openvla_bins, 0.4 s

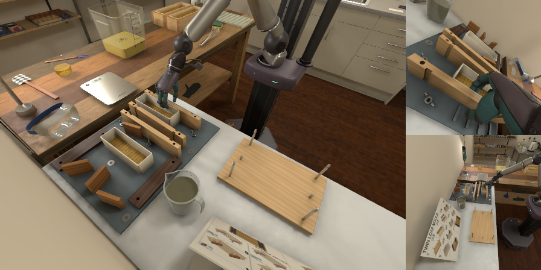R -142 -141 848, -5 65 76, -59 59 -55, 39, tips 15 20 124, 24 73 125, 7 74 126, -10 40 66, -22 39 59. Base. Camera 625, 5 -65 -76

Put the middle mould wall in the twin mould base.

129 119 117 128 128 128 102 128 128 128 128 129 128 128 128 128 128 128 128 128 128 128 128 128 128
